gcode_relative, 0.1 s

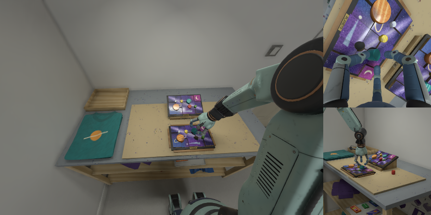R 407 -35 86, 15 28 -95, 98 8 18, 40, tips 0 -28 147, 24 14 147, -24 14 147. Base. Camera 52 205 678, 68 -4 -74, -6 -100 0

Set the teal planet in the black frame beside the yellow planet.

G91 G1 X0.7 Y-0.5 Z-0.6 A3.3 B-1.6 C-1.8 S48.4
M100 (thumb) 0.0 -2.9 0.0
M100 (index) 1.9 1.6 0.0
M100 (middle) -2.7 0.5 0.0
